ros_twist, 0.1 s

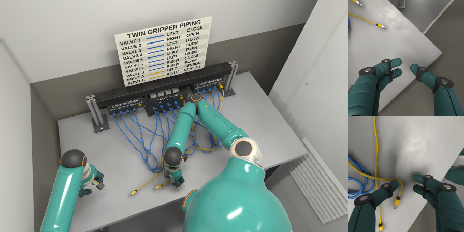R 303 -77 38, -1 -1 -100, -98 19 0, 26, tips 0 -22 145, 12 21 146, -12 21 146. L 504 175 202, 1 0 -100, 0 100 0, 15, tips 0 17 146, 12 -16 146, -12 -15 147. Base. Camera 86 278 1128, 31 -49 -82, -83 -56 2

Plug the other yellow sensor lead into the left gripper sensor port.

right_twist: {linear: {x: 0.059, y: 0.053, z: 0.003}, angular: {x: -0.01, y: 0.01, z: -1.12}}
right_gripper: {position: 0.026}
right_thumb: {thumb_x: 0.000, thumb_y: 0.000, thumb_z: 0.000}
right_index: {index_x: 0.000, index_y: 0.000, index_z: 0.000}
right_middle: {middle_x: 0.000, middle_y: 0.000, middle_z: 0.000}
left_twist: {linear: {x: 0.000, y: 0.000, z: 0.000}, angular: {x: 0.00, y: 0.00, z: 0.00}}
left_gripper: {position: 0.015}
left_thumb: {thumb_x: 0.000, thumb_y: 0.000, thumb_z: 0.000}
left_index: {index_x: 0.000, index_y: 0.000, index_z: 0.000}
left_middle: {middle_x: 0.000, middle_y: 0.000, middle_z: 0.000}
cmd_vel: {linear: {x: 0.000, y: 0.000}, angular: {z: 0.00}}
